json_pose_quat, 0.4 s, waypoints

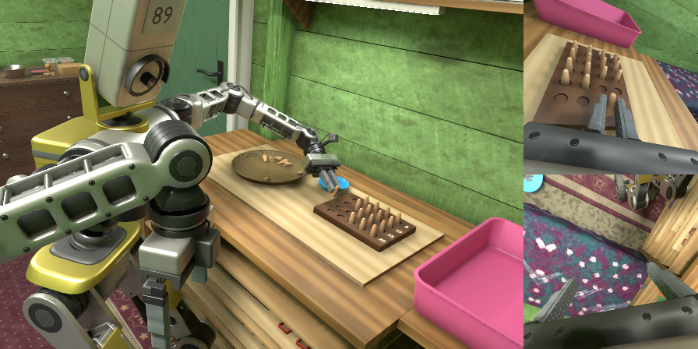R 318 -346 254, 0 0 -100, 0 100 0, 110. L 481 401 80, 54 -72 -43, -74 -65 15, 15. Base. Camera 487 -716 636, -18 88 -43, 97 23 6
{"right": {"position": [0.318, -0.346, 0.254], "rotation": [0.000, 0.000, 1.000, 0.000], "gripper": 0.110}, "left": {"position": [0.481, 0.401, 0.080], "rotation": [0.279, 0.786, -0.310, 0.457], "gripper": 0.015}, "base": [0.000, 0.000, 0.000]}

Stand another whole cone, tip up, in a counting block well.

{"right": {"position": [0.318, -0.347, 0.254]}, "left": {"position": [0.529, 0.362, 0.067], "rotation": [0.248, 0.737, -0.340, 0.529], "gripper": 0.011}}
